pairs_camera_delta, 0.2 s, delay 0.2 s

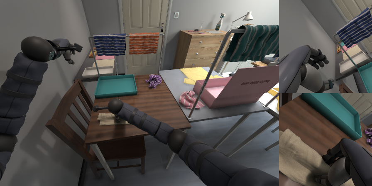R -135 145 704, 0 77 64, -10 -64 76, 24, tips 15 11 124, 22 51 126, 4 50 127, -12 51 121, -28 49 109. L -336 -178 541, -13 27 95, 20 95 -24, 39, tips 15 -20 124, 21 -74 125, 4 -74 125, -13 -75 122, -28 -76 110. Base. Head -9 40. Camera 1358, 0 -77 -64

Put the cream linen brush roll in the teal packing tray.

R: position x=+0 y=-2 z=-2 rotation rx=-0.1 ry=+0.0 rz=+0.0 grip=-15 thumb thumb_x=+0 thumb_y=+18 thumb_z=-2 index index_x=-2 index_y=-10 index_z=-4 middle middle_x=+0 middle_y=-7 middle_z=-4 ring ring_x=+0 ring_y=-1 ring_z=+0 little little_x=+0 little_y=+0 little_z=+0 | L: position x=+0 y=+0 z=+0 thumb thumb_x=+0 thumb_y=-1 thumb_z=+0 index index_x=+0 index_y=+1 index_z=+0 middle middle_x=+0 middle_y=+1 middle_z=+0 ring ring_x=+0 ring_y=+0 ring_z=+0 little little_x=+0 little_y=+0 little_z=+0
